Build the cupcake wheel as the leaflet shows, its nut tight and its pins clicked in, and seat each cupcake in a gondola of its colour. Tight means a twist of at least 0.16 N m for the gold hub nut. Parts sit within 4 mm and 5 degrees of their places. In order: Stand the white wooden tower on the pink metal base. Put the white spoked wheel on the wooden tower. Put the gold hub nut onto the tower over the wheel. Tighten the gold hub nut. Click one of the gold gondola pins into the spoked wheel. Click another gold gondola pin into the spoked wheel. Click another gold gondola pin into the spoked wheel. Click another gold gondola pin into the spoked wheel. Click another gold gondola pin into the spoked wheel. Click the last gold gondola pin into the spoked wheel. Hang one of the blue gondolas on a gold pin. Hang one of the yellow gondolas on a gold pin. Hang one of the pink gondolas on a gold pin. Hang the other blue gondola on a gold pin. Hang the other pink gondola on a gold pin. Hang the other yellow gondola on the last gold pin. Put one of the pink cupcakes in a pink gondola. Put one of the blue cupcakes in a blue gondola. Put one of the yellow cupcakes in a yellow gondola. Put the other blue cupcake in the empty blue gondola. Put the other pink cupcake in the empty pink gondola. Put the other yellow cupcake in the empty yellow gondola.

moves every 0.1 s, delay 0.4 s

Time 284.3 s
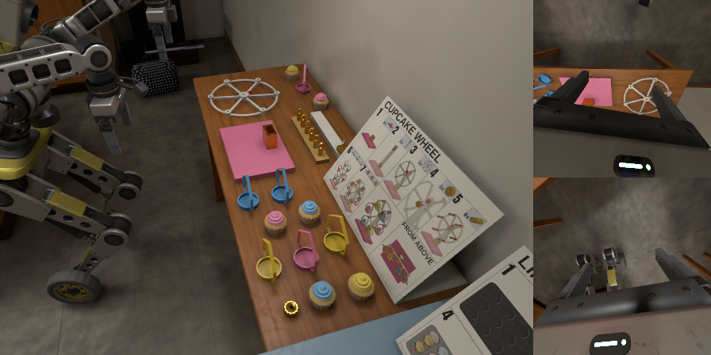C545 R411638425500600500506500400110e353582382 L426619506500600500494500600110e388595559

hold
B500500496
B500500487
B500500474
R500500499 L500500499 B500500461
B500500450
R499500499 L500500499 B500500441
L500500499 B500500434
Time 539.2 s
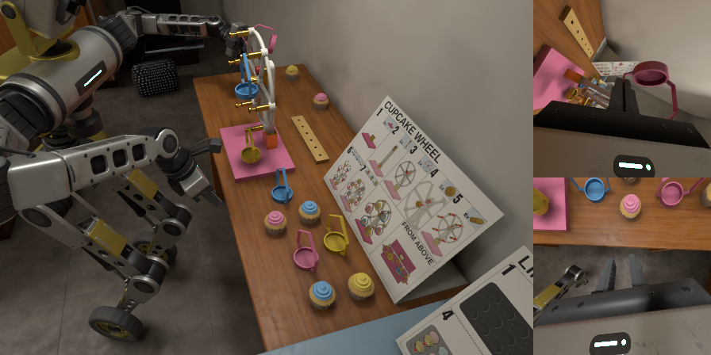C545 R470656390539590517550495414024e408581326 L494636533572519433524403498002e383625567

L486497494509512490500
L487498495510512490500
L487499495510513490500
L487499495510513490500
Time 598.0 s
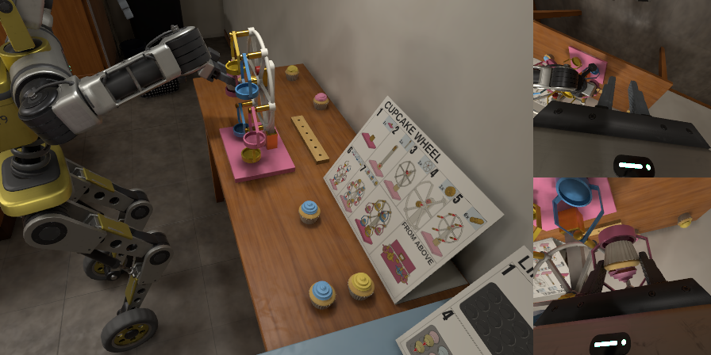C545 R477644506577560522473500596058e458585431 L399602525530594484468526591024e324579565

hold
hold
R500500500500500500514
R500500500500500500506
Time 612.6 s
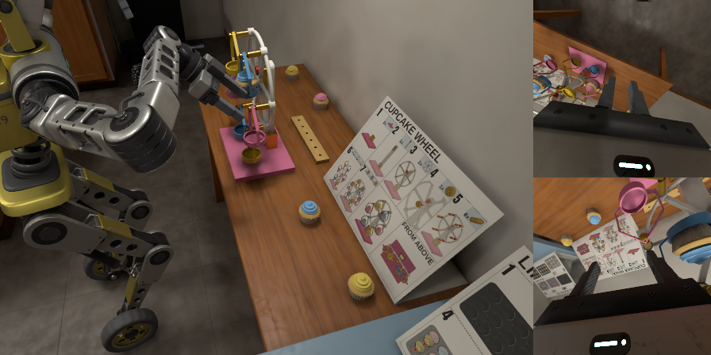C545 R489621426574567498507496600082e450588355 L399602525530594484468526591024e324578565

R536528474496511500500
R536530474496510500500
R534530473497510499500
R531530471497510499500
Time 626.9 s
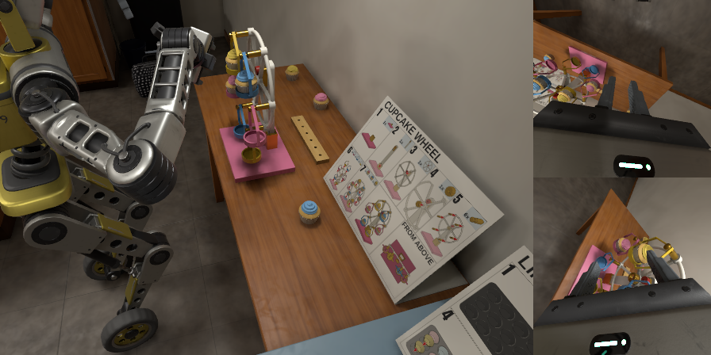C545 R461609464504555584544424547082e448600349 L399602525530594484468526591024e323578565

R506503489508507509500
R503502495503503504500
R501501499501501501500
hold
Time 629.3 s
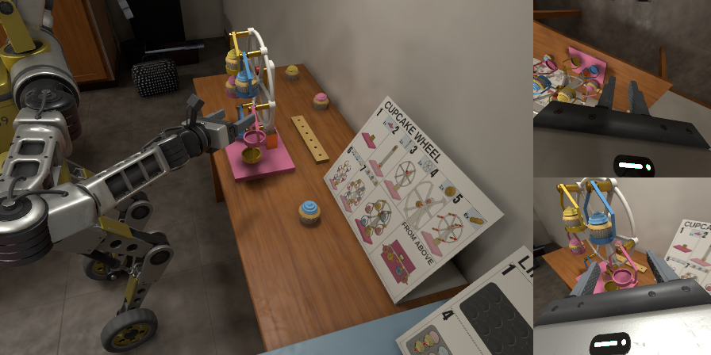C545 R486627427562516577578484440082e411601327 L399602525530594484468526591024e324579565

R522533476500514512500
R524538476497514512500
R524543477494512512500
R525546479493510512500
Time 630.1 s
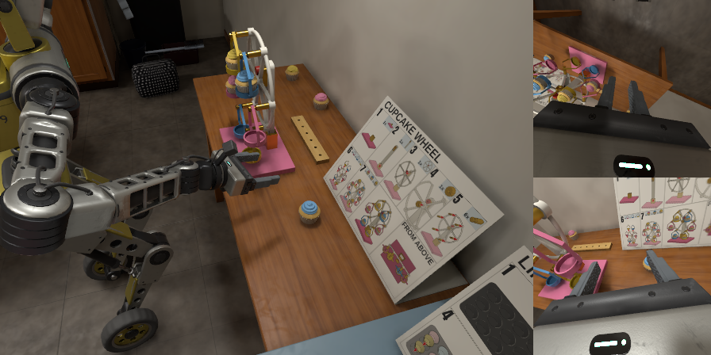C545 R503654408579540547549504413082e422599331 L399602525530594484468526591024e323578565

R515520497497503504500
R510513499
R506507500
R503503500500501500500
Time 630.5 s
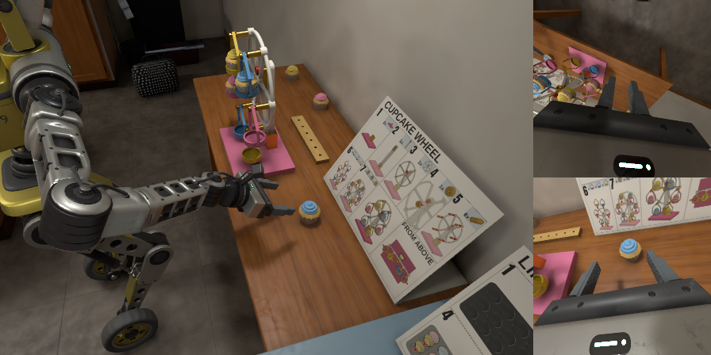C545 R514672402576556533539501408082e432605336 L399602525530594484468526591024e323578565

hold
R501500501
hold
hold
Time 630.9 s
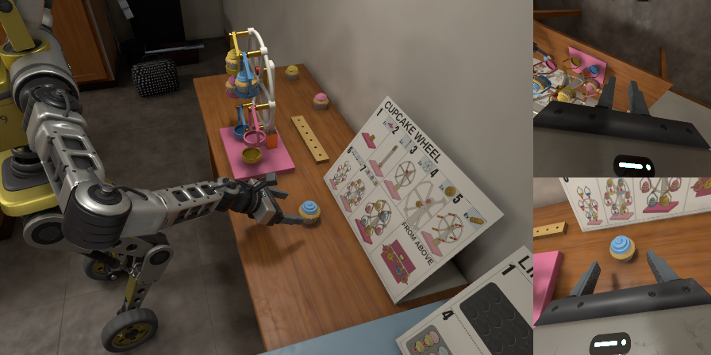C545 R518677401576557531537500407082e435607338 L399602525530594484468526591024e323578565

hold
R506503503
R513508506
R519513508499500500500
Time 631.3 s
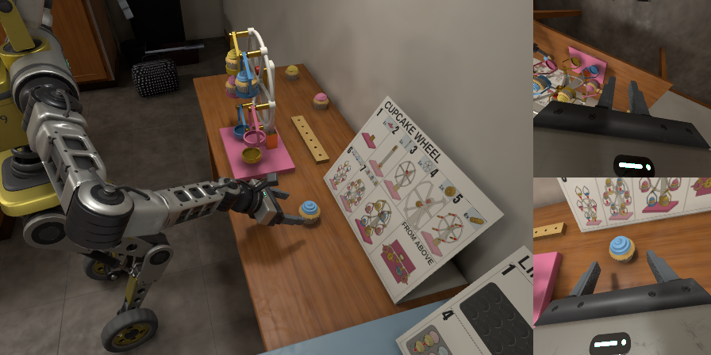C545 R518677402576557531537500407082e435608338 L399602525530594484468526591024e323578565

R522515509
R520514509
R515511506
R510508504
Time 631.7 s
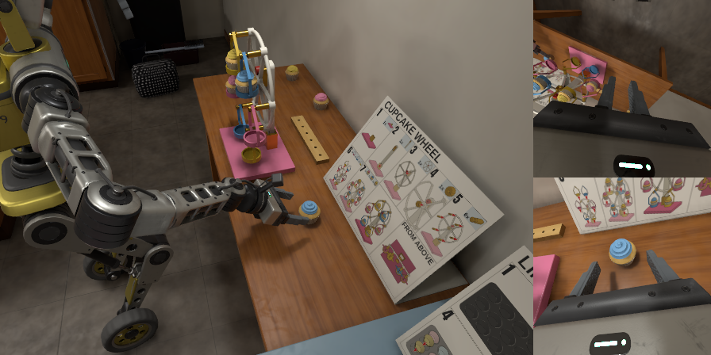C545 R523680404576558530537500407082e439611342 L399602525530594484468526591024e323578565

R507505503
hold
hold
R500500500500500500473
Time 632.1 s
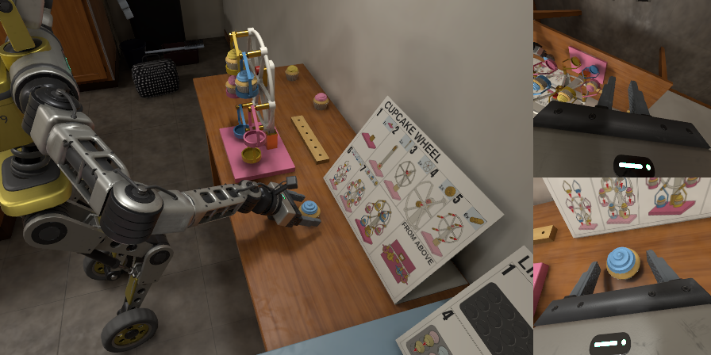C545 R530685407576558530537500407082e444616347 L399602525530594484468526591024e323578565

hold
R500500500
hold
hold
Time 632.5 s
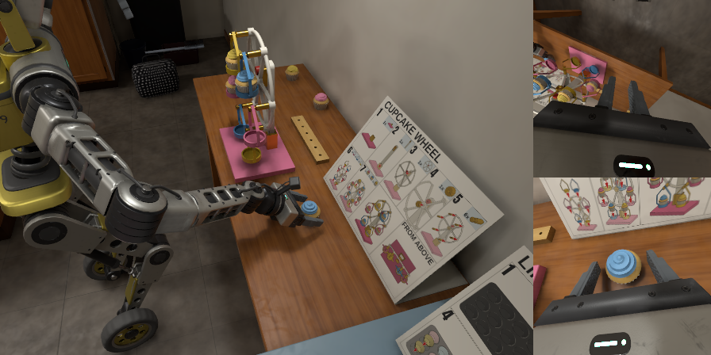C545 R531686407576558530537499407061e445617348 L399602525530594484468526591024e323578565

R500500500500500500496
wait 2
R500492500
R500483500
R500478500
R500476501
R502475508501502502500
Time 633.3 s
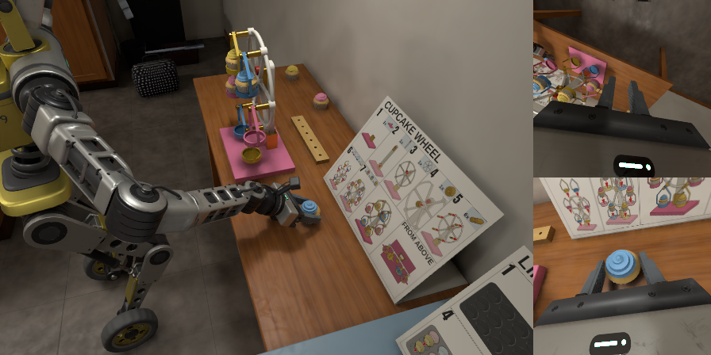C545 R531684407576558530537500407057e444616347 L399602525530594484468526591024e323578565

R504474515503504504500
R505476521503505505500
R503479522503505505500
R496484516503505505500
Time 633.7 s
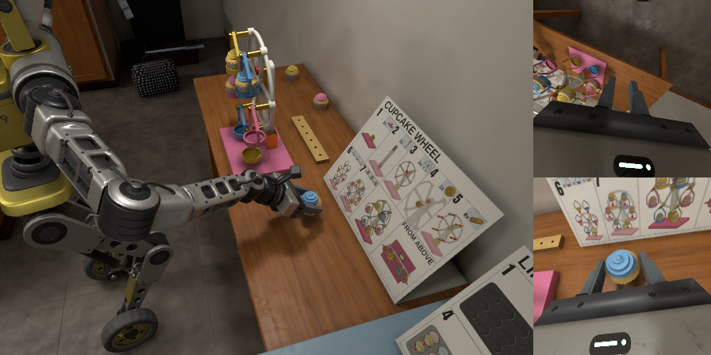C545 R531674409576558530536501407057e443612346 L399602525530594484468526591024e323578565

R487490508502504504500
R476497499501502503500
R467504492500500503500
R460510487499498502500
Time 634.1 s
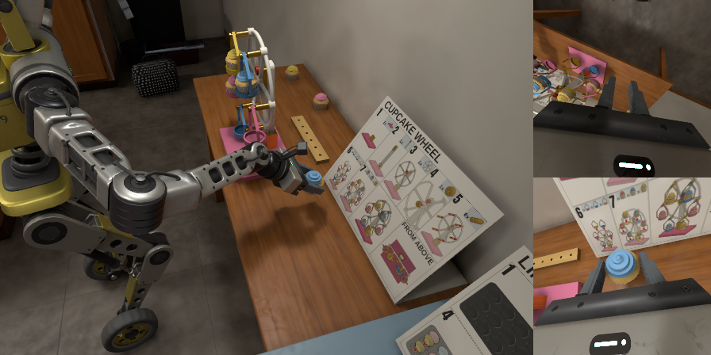C545 R532665417573563527528507404057e447611349 L399602525530594484468526591024e323578565

R455513486
R454512497499498500500
R454510511498498499500
R457508523498498499500
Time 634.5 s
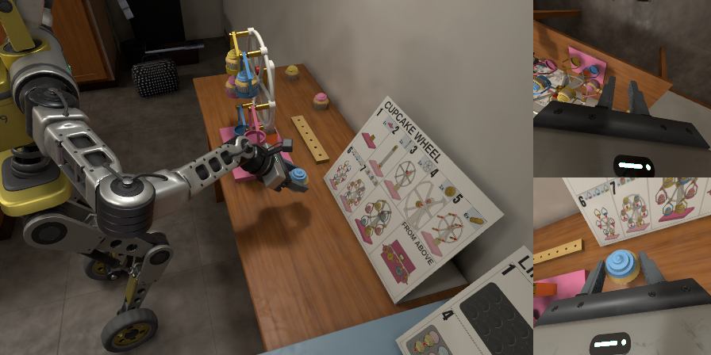C545 R515667413571566526528508404057e440609342 L399602525530594484468526591024e323578565

R461505532499499499500
R466502538499499498500e524514521
R469501541
R472499543500500498500
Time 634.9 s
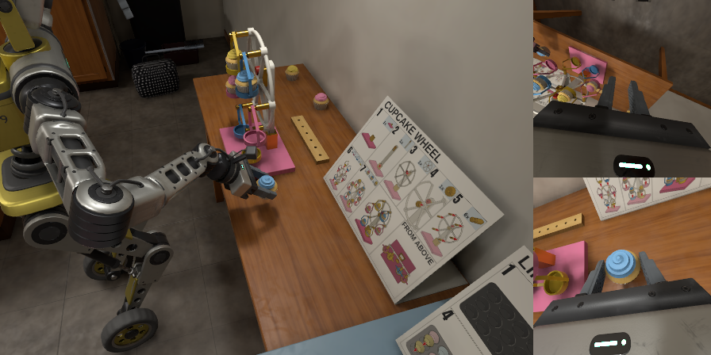C545 R498670418571566527530506405057e436608339 L399602525530594484468526591024e323578565

R473500544500500498500
R476499546499500497500
R476498546499500497500e526525556
R477498546e520522559
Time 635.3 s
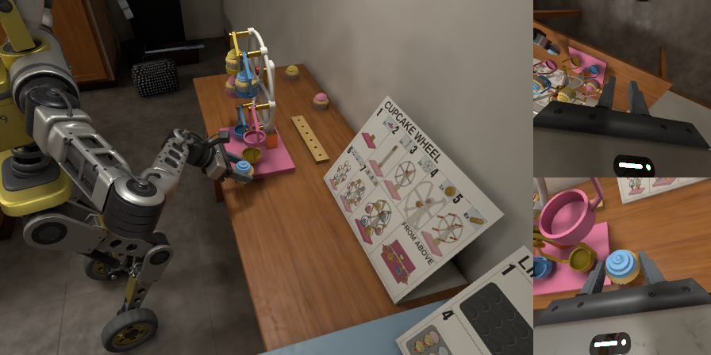C545 R483671435572564527531505405057e448616351 L399602525530594484468526591024e323578565

R479498546500500498500e514519560
R480499547499500497500
R482499546
R486499542500499498500
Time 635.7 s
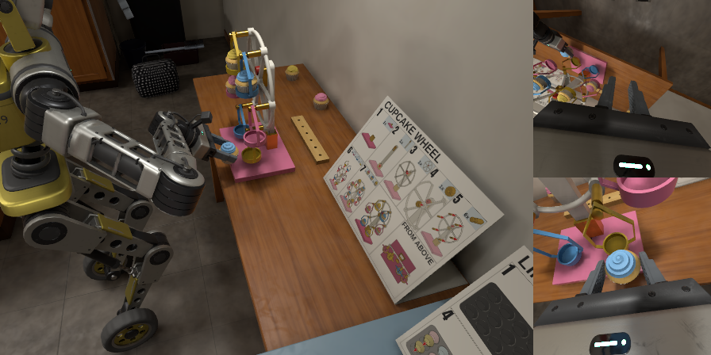C545 R473670456575561526531503405057e459627375 L399602525530594484468526591024e324578565

R490500536500499498500e497506541
R497501529
R502501523500500499500
R505501514
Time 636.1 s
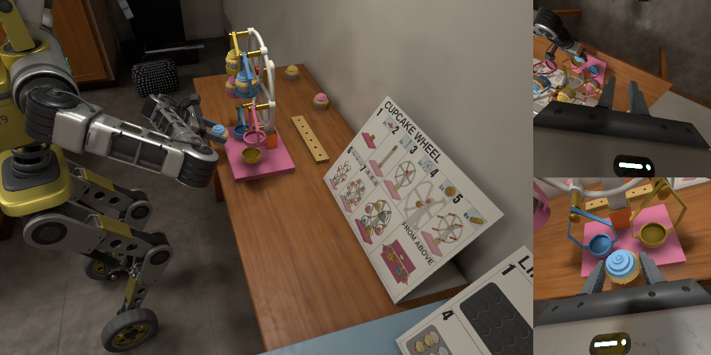C545 R465670476577559525531500405057e461635400 L399602525530594484468526591024e324578565

R505501506
R503500502
R502500500
hold
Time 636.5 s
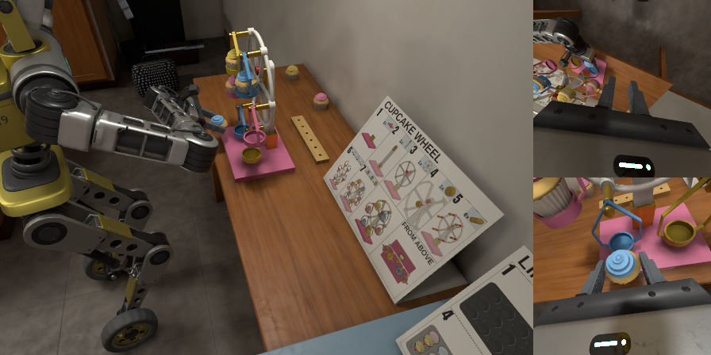C545 R465670486578557525531500405057e460635410 L399602525530594484468526591024e324578565

hold
hold
R507500502
R515500504
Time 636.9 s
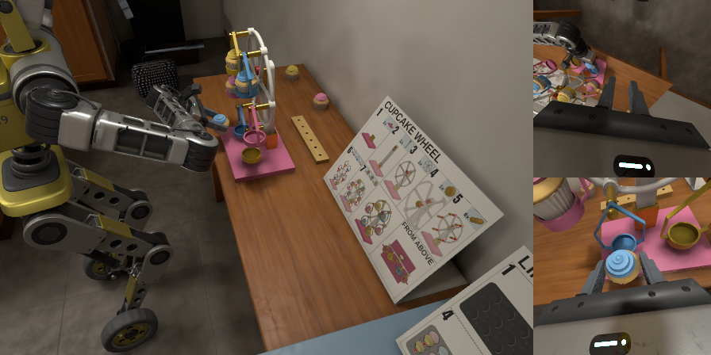C545 R466670486578557525531500405057e460635410 L399602525530594484468526591024e324578565

R521500505500500499500
R524500506e503493498
R524500507e503492499
R522501506e502495499
R516504504e501498499
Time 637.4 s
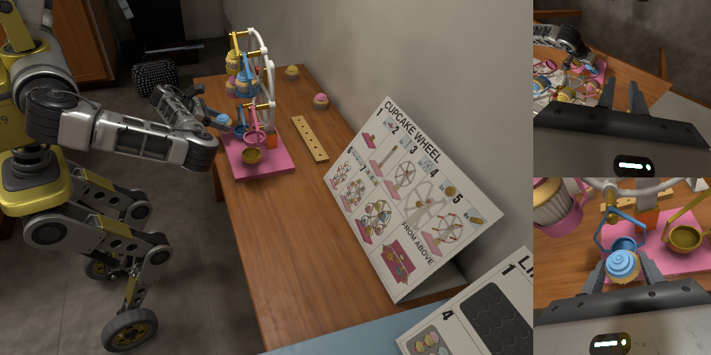C545 R470670488578557525531500405057e460634409 L399602525530594484468526591024e324578565

R510506502
R505507501
R501508501
R499507500
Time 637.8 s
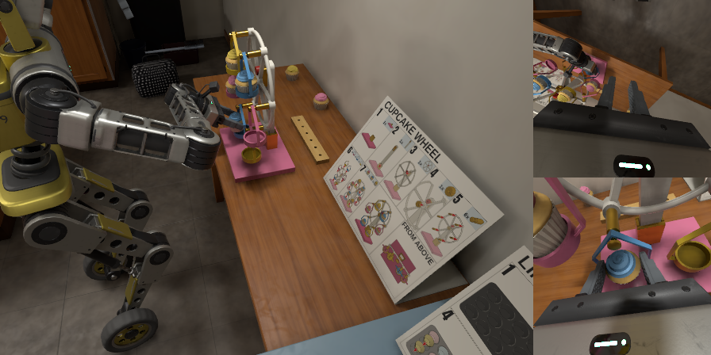C545 R480671490578557525531499405057e461632409 L399602525530594484468526591024e323578565

R500506500
hold
hold
R499501500
